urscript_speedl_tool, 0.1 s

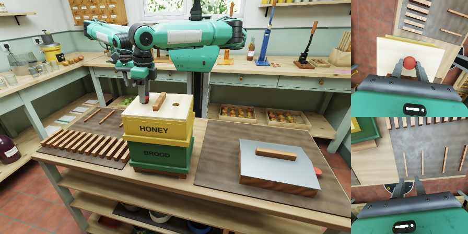R -249 326 878, 0 100 0, -98 0 20, 28. L -126 275 595, -9 100 2, 20 0 98, 34. Camera 587, -2 52 85, 100 4 0

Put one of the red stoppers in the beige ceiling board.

speedl(in_tool([-0.003, 0.001, -0.002, 0.00, 0.00, 0.00]), a=5) # right
rq_move(189) # right
speedl(in_tool([-0.004, 0.002, 0.015, 0.00, 0.00, 0.00]), a=5) # left
rq_move(198) # left
